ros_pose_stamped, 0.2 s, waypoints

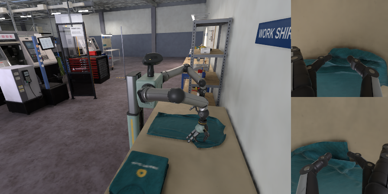R 515 -257 62, 0 0 -100, -93 -37 0, 40, tips 0 -30 144, 23 103 129, 0 28 146, -23 101 131. L 524 259 60, 0 0 -100, 99 -14 0, 39, tips 0 29 144, 23 -100 131, 0 -28 146, -23 -103 129. Base. Camera 425 -1321 822, -29 89 -36, 95 29 -3
right_pose: {position: {x: 0.5146, y: -0.2566, z: 0.0620}, orientation: {x: 0.826, y: -0.563, z: 0.003, w: 0.001}}
right_gripper: {position: 0.0399}
right_thumb: {thumb_x: 0.0000, thumb_y: -0.0300, thumb_z: 0.1445}
right_index: {index_x: 0.0230, index_y: 0.1030, index_z: 0.1288}
right_middle: {middle_x: 0.0000, middle_y: 0.0276, middle_z: 0.1464}
right_ring: {ring_x: -0.0230, ring_y: 0.1010, ring_z: 0.1307}
left_pose: {position: {x: 0.5238, y: 0.2595, z: 0.0596}, orientation: {x: -0.754, y: -0.656, z: 0.000, w: 0.001}}
left_gripper: {position: 0.0394}
left_thumb: {thumb_x: 0.0000, thumb_y: 0.0293, thumb_z: 0.1445}
left_index: {index_x: 0.0230, index_y: -0.1003, index_z: 0.1313}
left_middle: {middle_x: 0.0000, middle_y: -0.0278, middle_z: 0.1465}
left_ring: {ring_x: -0.0230, ring_y: -0.1027, ring_z: 0.1290}
base: {forward: 0.0000, left: 0.0000, turn_left: 0.000}

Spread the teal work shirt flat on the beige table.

right_pose: {position: {x: 0.5144, y: -0.2562, z: 0.0431}, orientation: {x: 0.826, y: -0.563, z: 0.003, w: 0.001}}
right_gripper: {position: 0.0401}
right_index: {index_x: 0.0230, index_y: 0.1029, index_z: 0.1288}
right_middle: {middle_x: 0.0000, middle_y: 0.0279, middle_z: 0.1465}
right_ring: {ring_x: -0.0230, ring_y: 0.1033, ring_z: 0.1285}
left_pose: {position: {x: 0.5255, y: 0.2588, z: 0.0406}, orientation: {x: -0.754, y: -0.657, z: 0.000, w: 0.000}}
left_gripper: {position: 0.0400}
left_thumb: {thumb_x: 0.0000, thumb_y: 0.0292, thumb_z: 0.1445}
left_index: {index_x: 0.0230, index_y: -0.1027, index_z: 0.1290}
left_middle: {middle_x: 0.0000, middle_y: -0.0282, middle_z: 0.1465}
left_ring: {ring_x: -0.0230, ring_y: -0.1031, ring_z: 0.1287}
base: {forward: -0.0001, left: 0.0000, turn_left: 0.000}
